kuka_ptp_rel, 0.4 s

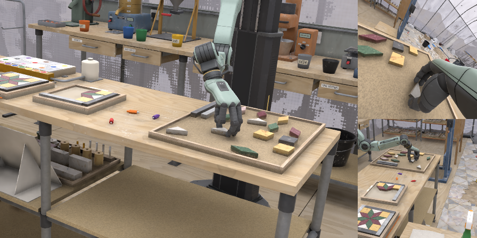R joints -29 33 75 26 -79 -41, 612 416 35, 0 2 -100, 30 95 2, 48, tips 20 23 149, 31 90 150, 8 90 150, -13 48 80. Torso joints 664. Base. Camera 1836 1290 535, -71 -63 -31, -68 73 8

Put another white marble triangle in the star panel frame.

GRIP(27.8)
SET_thumb({thumb_x -0.1, thumb_y 9.5, thumb_z 0.0})
SET_index({index_x 0.0, index_y -11.3, index_z 0.0})
SET_middle({middle_x 0.0, middle_y -11.4, middle_z 0.0})
